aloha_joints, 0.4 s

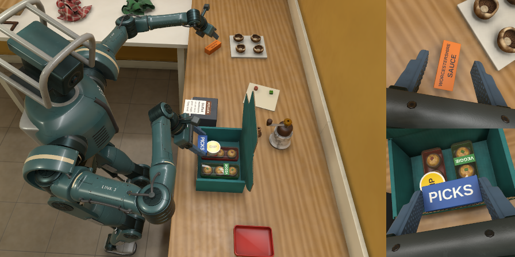R joints 99 19 -92 117 -122 93 97, 460 -14 159, 65 -1 -76, 0 -100 1, 74. L joints 43 79 -37 76 -128 65 48, 495 689 105, 43 49 -76, 76 -65 1, 59. Torso joints 390. Base. Camera 443 -599 1054, -2 59 -81, 100 4 1
[0.756, 1.374, -0.646, 1.326, -2.236, 1.136, 0.842, 0.54, 1.720, 0.337, -1.599, 2.050, -2.135, 1.629, 1.701, 0.67, 0.390, 0.000, 0.000, 0.000]

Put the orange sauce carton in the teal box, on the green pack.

[0.723, 1.316, -0.667, 1.244, -2.266, 1.051, 0.837, 0.50, 1.686, 0.325, -1.621, 1.877, -2.178, 1.526, 1.578, 0.64, 0.390, 0.000, 0.000, 0.000]
